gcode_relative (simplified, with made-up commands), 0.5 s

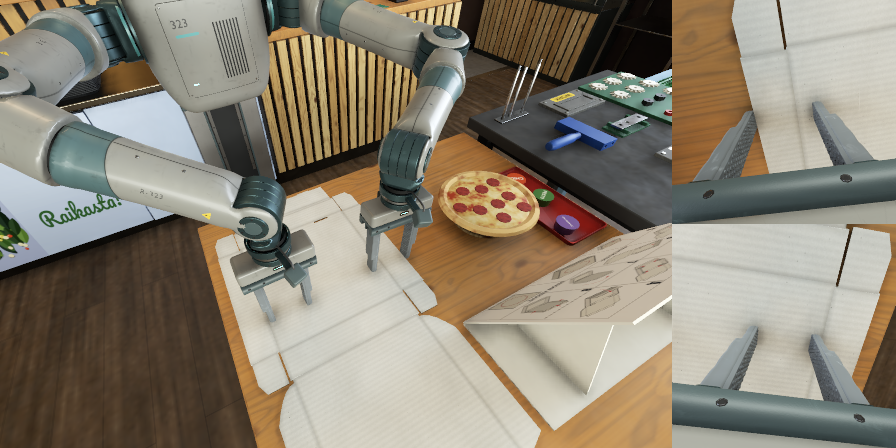R 670 -91 15, 1 0 -100, -4 -100 0, 65. L 676 142 14, 0 -4 -100, -7 -100 4, 72. Base. Camera 1011 -140 571, -63 30 -72, 49 87 -6

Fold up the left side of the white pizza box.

T2 G91 G1 X-3.5 Y1.3 Z5.8 A-3.9 B-17.0 C2.9 S70.0
M100 (base) -0.1 0.1 0.1
